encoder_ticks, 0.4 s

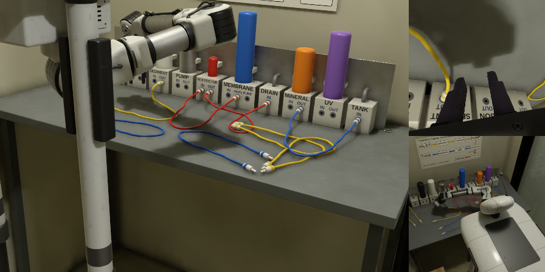R joints 30 104 -95 108 79 -60 49, 769 259 72, 41 28 -87, -57 82 0, 30. Torso joints 590. Base. Camera -470 -717 479, 81 46 -36, 51 -86 4
2388,3227,969,3277,2945,1363,2609,30,590,0,0,2048

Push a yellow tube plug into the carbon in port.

2440,3183,1016,3358,3076,1407,2235,30,590,0,0,2048
